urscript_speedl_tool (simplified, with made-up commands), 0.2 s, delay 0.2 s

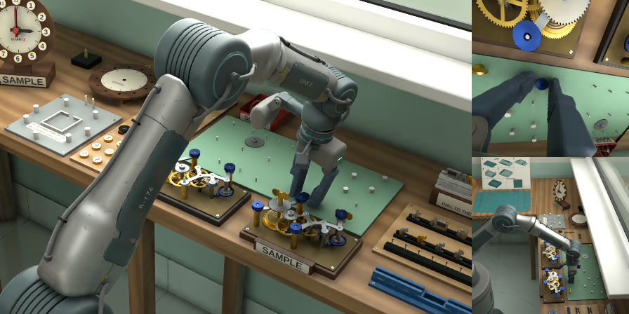R 170 926 1249, -12 99 10, -77 -16 62, 29. Base. Camera 934, 3 56 83, 100 -5 0

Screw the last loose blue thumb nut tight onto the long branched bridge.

speedl(in_tool([0.000, 0.002, 0.002, 0.00, 0.00, 0.00]), a=5)
rq_move(210)
set_base([0.000, 0.000, 0.00])
